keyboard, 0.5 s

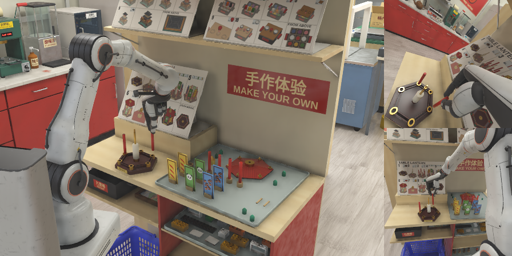R -170 675 1576, -1 100 1, -39 -2 92, 0, tips 22 52 176, 24 80 178, 10 64 89, -14 61 79, -31 59 72. Base. Camera 831, 0 39 92, 100 0 0

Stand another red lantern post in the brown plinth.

> a52 f6 w26 q4
